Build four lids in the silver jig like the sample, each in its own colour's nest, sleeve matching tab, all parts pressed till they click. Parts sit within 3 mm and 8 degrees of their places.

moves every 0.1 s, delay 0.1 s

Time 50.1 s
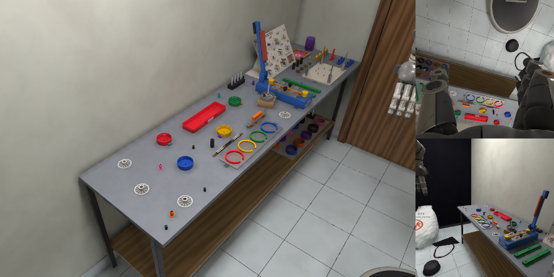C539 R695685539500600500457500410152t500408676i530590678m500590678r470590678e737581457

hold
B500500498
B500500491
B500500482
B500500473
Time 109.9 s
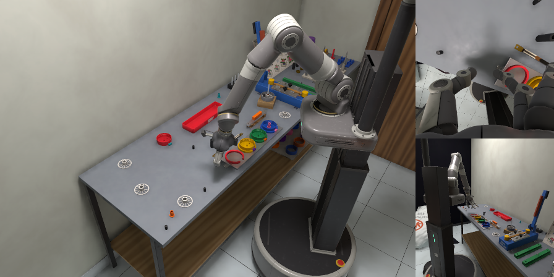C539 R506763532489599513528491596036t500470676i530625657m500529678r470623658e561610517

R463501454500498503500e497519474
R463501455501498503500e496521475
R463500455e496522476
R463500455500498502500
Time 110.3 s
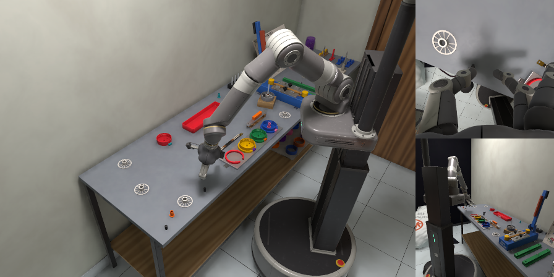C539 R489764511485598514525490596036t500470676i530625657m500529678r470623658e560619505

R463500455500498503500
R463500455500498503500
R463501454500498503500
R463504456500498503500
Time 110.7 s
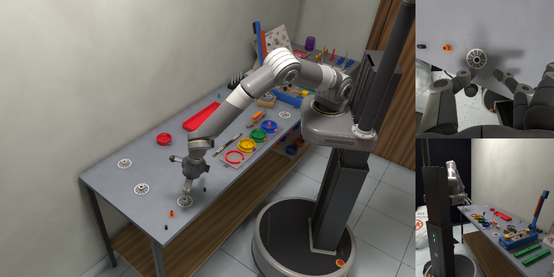C539 R473763490482597514523490597036t500470676i530625657m500529678r470623658e557633496

R467510461500498502500
R473516467500498502500
R483520480
R493521492499499502500
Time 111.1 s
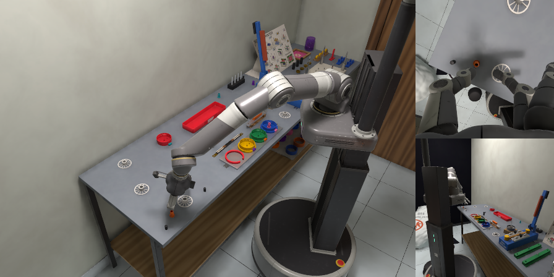C539 R459769474480597515521490597036t500470676i530625657m500529678r470623658e552651492

R498513500499499502500
R500504501
hold
hold
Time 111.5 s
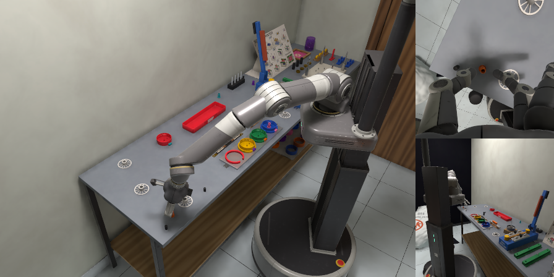C539 R458774473478597514520490597036t500470676i530625657m500529678r470623658e552653491

hold
hold
hold
R501507500t500506500m500494500
R501515499
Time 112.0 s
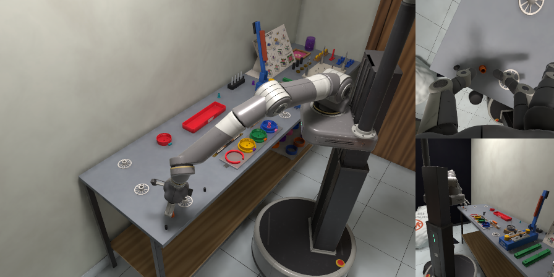C539 R458774473478597514520491598036t500470676i530625657m500529678r470623658e552653491

R501517500m500494500
R500513500t500506500m500494500
R500507500t500506500m500494500
R500503500t500506500m500494500
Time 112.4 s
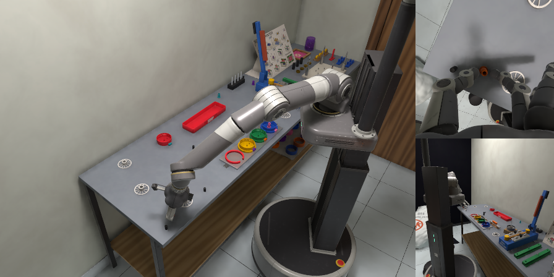C539 R459781473478597514520490598020t500477676i530625657m500520678r470623658e551658491

Rt500506500m500494500
Rt500506500m500494500
Rt500501499m500498499
Rt500504498i500499501m500493497r500500499
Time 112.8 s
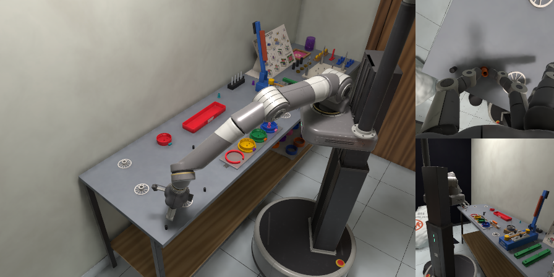C539 R459781473478597514520491598012t500482677i530625657m500517679r470623658e551658491

R500498500t500507496i500495504m500487494r500497503
R500490500500499500500t500510496i500492506m500484493r500493506
R501480502500498500500i500493506m500485494r500492506
R509471511500494500500i500492506r500491507
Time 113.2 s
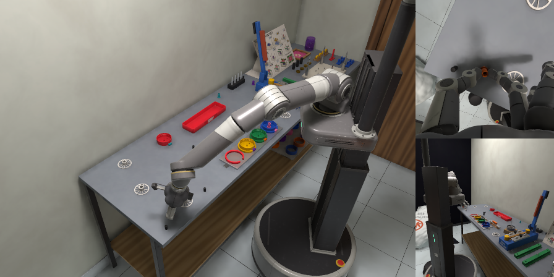C539 R459776473478597513519491598010t500482675i530618662m500515678r470617664e551654491

R518469522500491500500i500492506r500493505
R526476533500489500500i500492506r500493505
R532487540500488499500i500492505r500496503e507451524
R536495544500487499500i500492505r500496502e505457529
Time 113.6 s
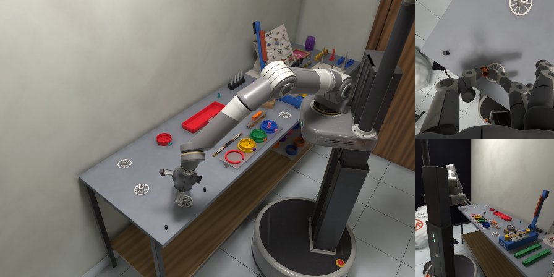C539 R470766486475597509502491600010t500482675i530610669m500515678r470609670e556631498

R538498547500487499500i500493504r500499500e504462532
R539500548501487499500i500493504e503467534
R539500548501487500500
R539501548500487499500
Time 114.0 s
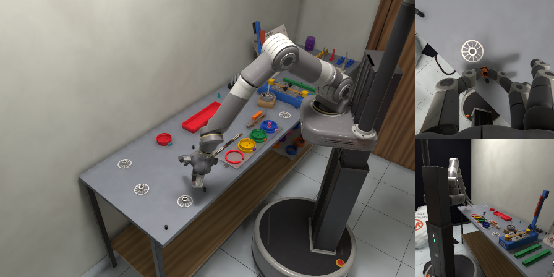C539 R486766507473596504481490598010t500482675i530601674m500515678r470602674e557616513

R539500548500486499500i500497501
R538500548500486499500
R538500548500487499500i500497501
R538500548500487499500i500496501
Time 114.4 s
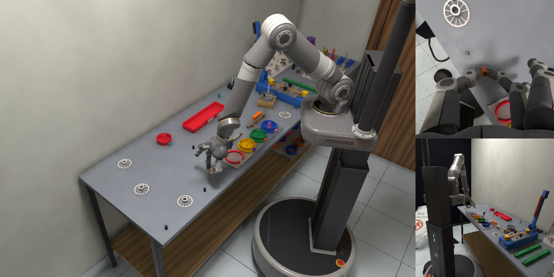C539 R503766529473596499460490591010t500482675i530598675m500515678r470602674e558607533

R538501548500487499500
R538501548500487499500
R538500547500486499500
R538500546500487499500e511495551
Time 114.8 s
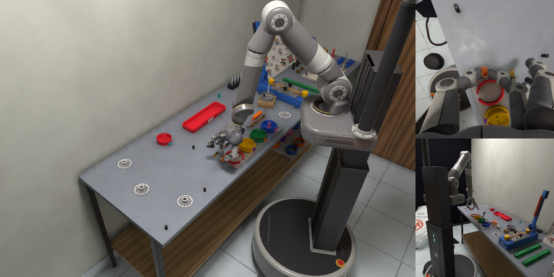C539 R520766550475597494442490581010t500482675i530594676m500515678r470602674e560603556

R537500546499487500500e514496550
R534500543499488500500e517498550
R532500540500489499500e519499548
R530501538500490499500e522500545
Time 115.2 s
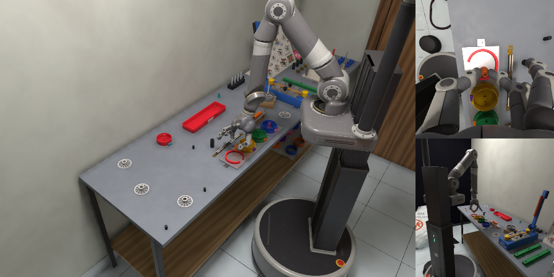C539 R536766569476596488427490568010t500482675i530594676m500515678r470602674e567601577

R528501535500490500500e523500539
R527500533500491500500e524500535
R525500531500491499500e526500535
R523501528500492499500e528502533
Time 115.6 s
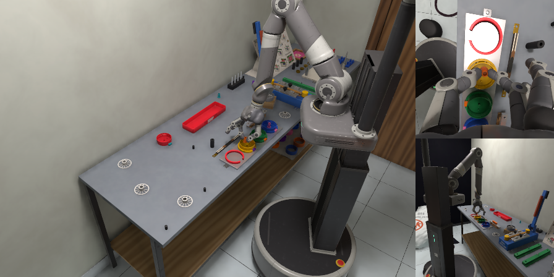C539 R548766584478596485418491556010t500482675i530594676m500515678r470602674e578601594

R520501526501493500500e521501522
R519501524501493500500e509500508
R521501526500492499500
R526502531500491499500
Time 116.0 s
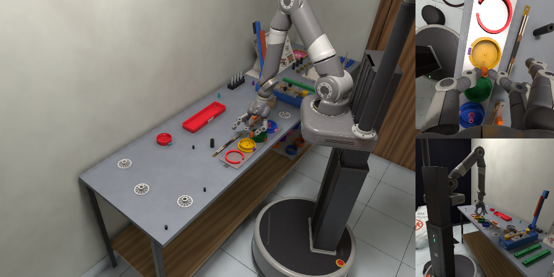C539 R557766596480597483412490547010t500482675i530594676m500515678r470602674e584602600

R526505531500491499500
R518510523500493500500
R509510512500496500500
R504505504
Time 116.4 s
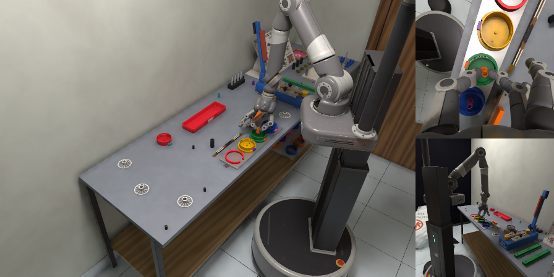C539 R565769606482596480408490537010t500482675i530594676m500515678r470602674e584605605

hold
hold
hold
hold
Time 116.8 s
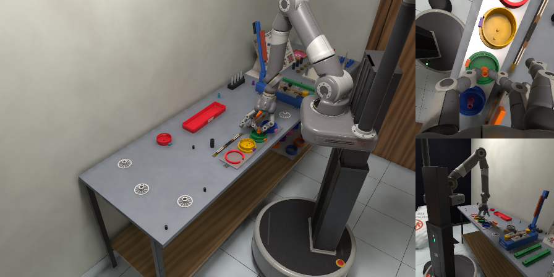C539 R566770606482597481408491537010t500482675i530594676m500515678r470602674e584605605

hold
hold
R500507501
R500513501499500499500
R501511501
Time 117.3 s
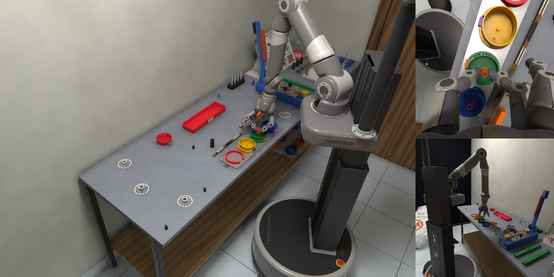C539 R566772606483597480408491537010t500482675i530594676m500515678r470602674e584606606

R500507501
R501505500
R500504500
R500503500
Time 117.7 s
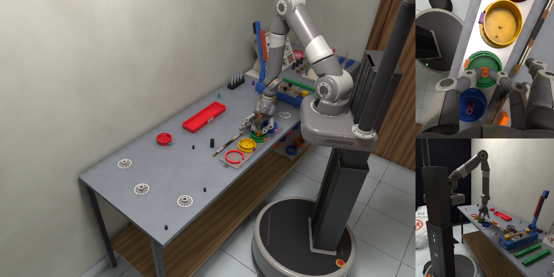C539 R566775607483597480407492537010t500482675i530594676m500515678r470602674e583610609

R500501500
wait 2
Rt500507498m500489496r500505497
Rt500502499m500496499r500502499
Rt500499500m500501500r500501500
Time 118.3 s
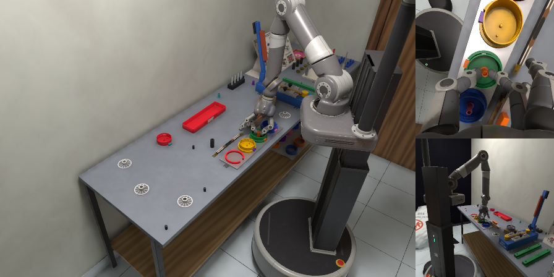C539 R566776607483597480407492537010t500482676i530594676m500515678r470602674e583611610

Rt500498500m500502500r500499500
R500501500t500497500m500503500
Rt500497500r500498501
R500500500i500506498m500502500r500501500
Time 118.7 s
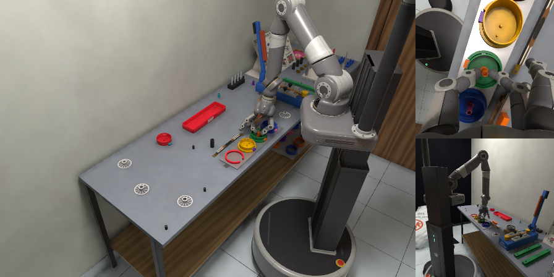C539 R566776607483597480407492537015t500480676i530594676m500518678r470601674e583611610

Ri500515493m500502500r500511493
R500499500i500517491r500518488
R500494500i500516490r500513491
R500488499501500500500i500515489
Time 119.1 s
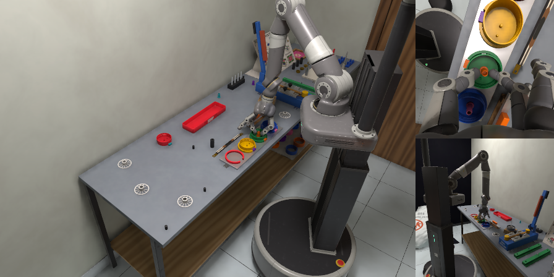C539 R566775607483597480407492537019t500478676i530609669m500520678r470611668e583610609

R499486499507500498500i500513490r500505496
R499488499511500496500r500506495e506483485
R499493499508500496500i500505496r500507494e505490492
R500498500t500499500r500507494e502497497
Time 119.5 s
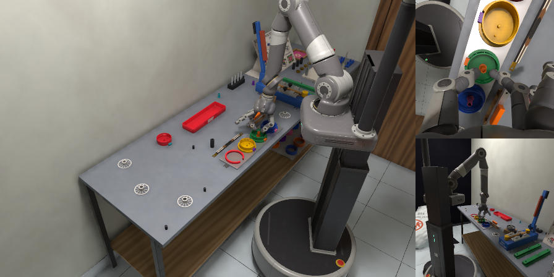C539 R565770607487599490407491536019t500478676i530623659m500520678r470619662e585604604

Rr500504496e500500499
hold
Rt500504500m500495500
R500501500t500505500
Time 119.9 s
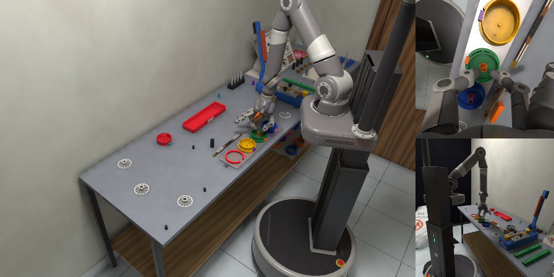C539 R566770607488599491407492536020t500477676i530624657m500520678r470624657e585604603

Rm500494500
Rt500505500m500494500
Rt500505500m500494500
Rt500505500m500494500
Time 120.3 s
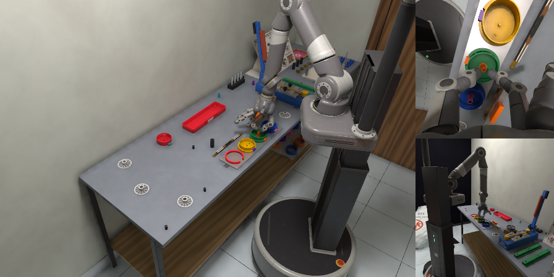C539 R565770607488599491407492536007t500483676i530624657m500513678r470624657e585604604

Rt500505500m500494500
Rt500505500
R500501500t500505500
R500504500t500504499m500492497r500499501
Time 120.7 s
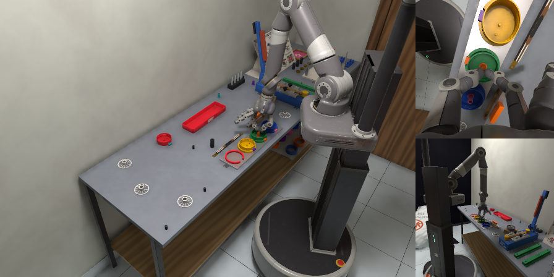C539 R565770607488599491407492536000t500487676i530624657m500508679r470624657e585604604

R500507499t500507497i500493506m500487494r500493506e507506513
R501509498t500503498m500494497e499508509
R501510498t500508497i500493506m500486494r500492506e486508501
R501514497t500519490i500494504m500468482r500492506e480511498
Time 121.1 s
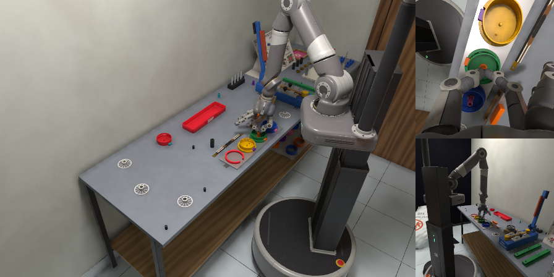C539 R566772606487599491407491536000t500489675i530619662m500509678r470619662e585606606

R501517497t500529483i500494504m500453469r500492506e477515498
R501517498t500529483i500492505m500451467r500492505e479515500
R501517499i500492505r500492505e483515503
Ri500492505r500492505e485515504
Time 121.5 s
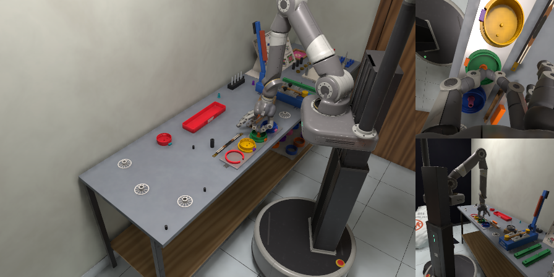C539 R566773606486599492407490536000t500492673i530611667m500509677r470609668e582606605

Ri500492505r500492505
Ri500492505r500492505
Ri500492504r500493504
Re485515505
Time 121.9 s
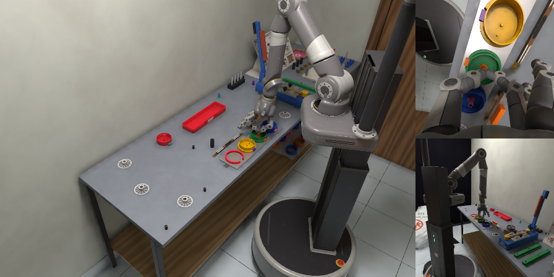C539 R566773606486599492407490536000t500492673i530602673m500509677r470600674e582606605

Re490515509
Ri500497501e494515513
Re495516513
Re493516512
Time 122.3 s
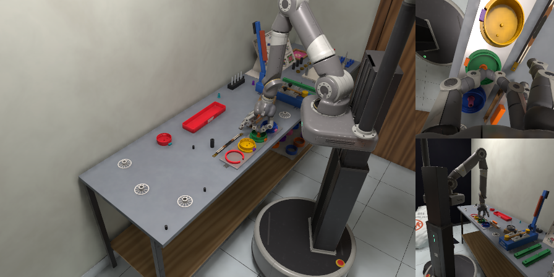C539 R566773606486599492407490536000t500492673i530596675m500509677r470597676e586606608

R500517500499500499500i500499501m500452469r500499500e492515511
R500513500t500521488i500504498m500459475r500503498
R499508501t500502497i500516491m500484491r500515491
R499501502t500484502i500522487m500511500r500523485
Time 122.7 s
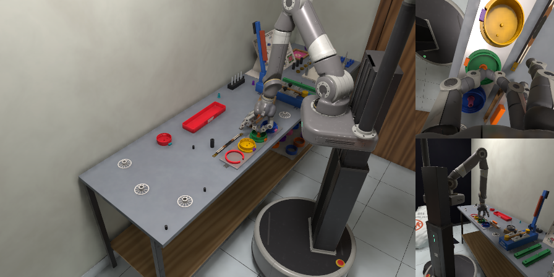C539 R566773606486599492407490536000t500492673i530596676m500509677r470597676e589607610

R499493502t500479502m500519501r500523484
R496485501500502499500t500482503i500514490r500516488
R491480498500506500500i500510492
R479483495500512500500
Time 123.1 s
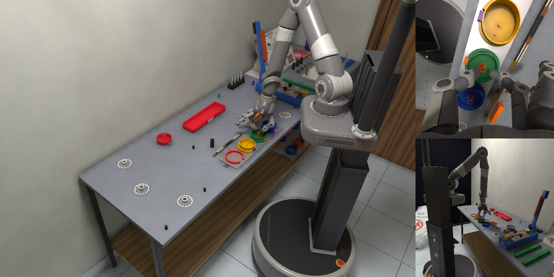C539 R565768606488599492408492538027t500474675i530619662m500524678r470623658e601604613

R468490493501518499500
R459495490501523499500
R454497488501526499500
R452498488502527499500e458501469
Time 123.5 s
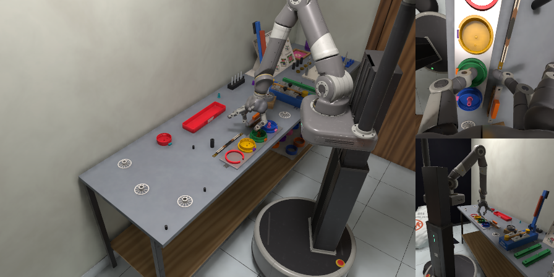C539 R549764602487599497424492564033t500471676i530624657m500527678r470625657e586601601

R450499488502528498500e461505471
R449500488501529498500
R448501487501529499500
R449500488501528499500
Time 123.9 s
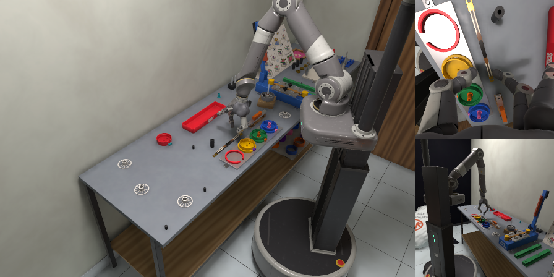C539 R527763597490599504459492591033t500471676i530624657m500527678r470625657e571604589

R449500487501528498500
R448500488500529498500
R448501488500529499500
R449502488500528499500e473523483
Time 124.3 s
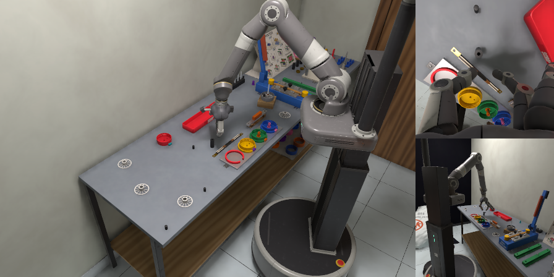C539 R504763591497600507503493600033t500471676i530624657m500527678r470625657e557612580

R449503487500528499500e473527485
R452508489500528499500
R459517491500526499500
R470524494499522499500
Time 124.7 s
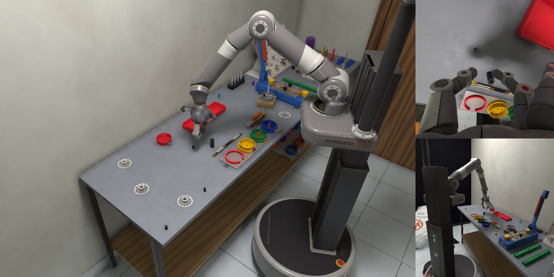C539 R482766586503600507545492589033t500471676i530624657m500527678r470625657e545626573

R485524497499515500500
R496519501500509501500
R500509501
hold
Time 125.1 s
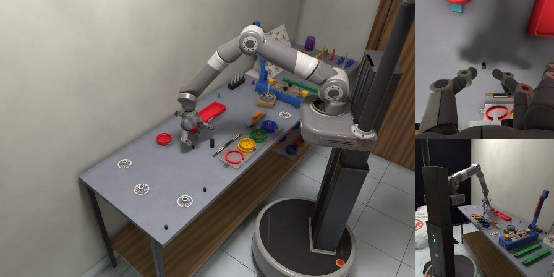C539 R476775584505600505563492577033t500471676i530624657m500527678r470625657e540635572

R501500500
R501500500500500500500
hold
hold
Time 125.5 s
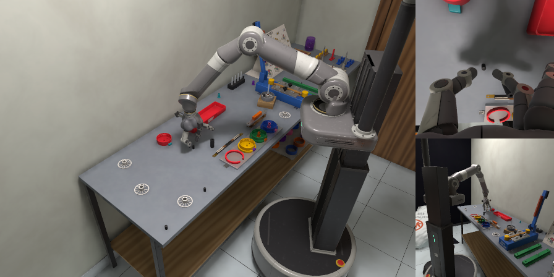C539 R476775584505600506563493577033t500471676i530624657m500527678r470625657e540634572

hold
R501507500t500505500m500496500
R502513499
R501514499t500505500m500496500
R500510500t500505500m500496500
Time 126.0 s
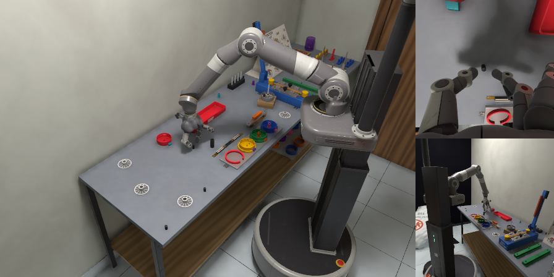C539 R477779584505600506563493577026t500475676i530624657m500524678r470625657e539637572

R501506500t500505500m500496500
R500503500t500505500m500496500
Rt500505500m500496500
Rt500505500m500496500
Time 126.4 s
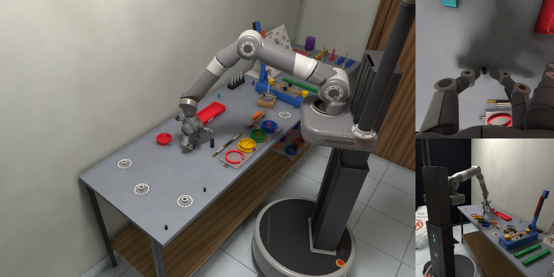C539 R477782584505600506563493577017t500480676i530624657m500520678r470625657e538639572

Rt500505500m500496500
Rt500505500m500496500
Rt500505500m500496500
R500493500t500501499m500498499
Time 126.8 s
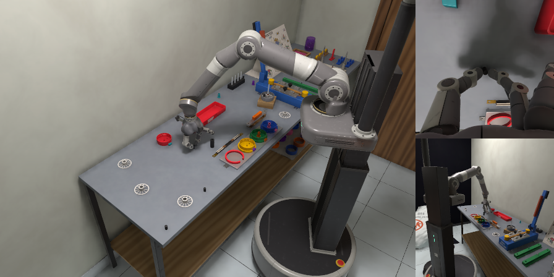C539 R477781584505600506563493577009t500485676i530624657m500517678r470625657e539639572

R501482500t500503498i500497502m500493497r500496503
R504469502t500506497i500493506m500489495r500493506e511476503
R510460505i500493506m500490496r500493506e517468504
R525464511i500492506r500492506e522463506
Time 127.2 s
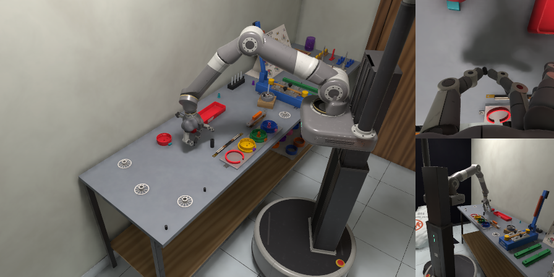C539 R477774584505600506563493577007t500485676i530621660m500515677r470621660e541632572

R542475517i500492506r500492506e526463510
R552486522i500492506r500492506e527467513
R555494523i500492505r500492505e526474514
R552499521500505499500i500492505r500492505
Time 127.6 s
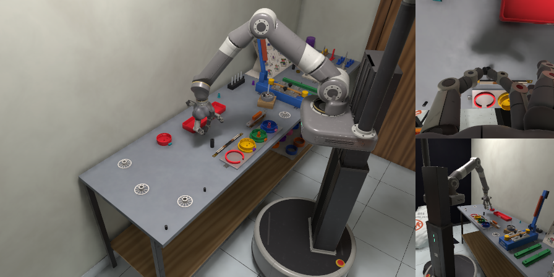C539 R497762593504600506563493577007t500485676i530611668m500515677r470611667e555613578

R546500519500511499500i500492505r500492505
R546500520500519499500i500492504r500492505
R551500522500526499500r500492504
R555500523500529500500
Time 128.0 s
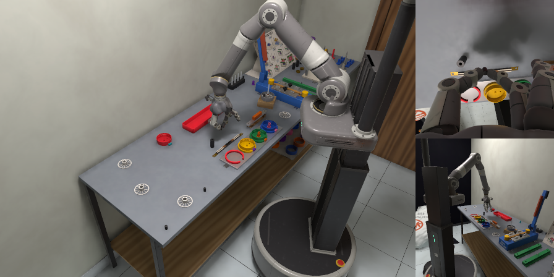C539 R516762601505600505575493565007t500485676i530603673m500515677r470603673e561608580

R556500523500530500500i500495502
R556500523500531499500r500497501e521490517
R556500524500531499500e522492519
R556500524500530499500
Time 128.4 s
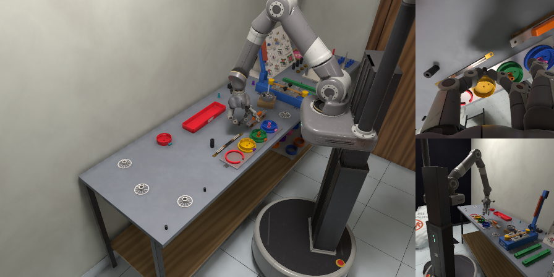C539 R544762613507600502598493518007t500485676i530596676m500515677r470596676e573602588

R556500524500530499500
R556500523500530500500
R556502524500530500500
R552506522500528499500
